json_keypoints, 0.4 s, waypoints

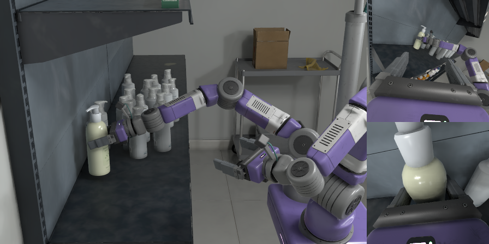R 777 -199 149, 95 5 -31, 6 -100 0, 78. L 332 213 280, 66 -75 -7, -71 -65 28, 94. Camera 460 1286 774, 0 -94 -35, -100 1 -1
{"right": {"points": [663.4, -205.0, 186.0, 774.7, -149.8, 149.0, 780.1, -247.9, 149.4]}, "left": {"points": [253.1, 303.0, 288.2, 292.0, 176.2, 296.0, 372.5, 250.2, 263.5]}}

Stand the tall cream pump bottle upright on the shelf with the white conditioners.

{"right": {"points": [669.9, -63.6, 188.1, 767.1, 12.5, 151.3, 792.5, -77.4, 151.1]}, "left": {"points": [252.4, 303.3, 288.2, 291.2, 176.5, 296.1, 371.7, 250.4, 263.7]}}
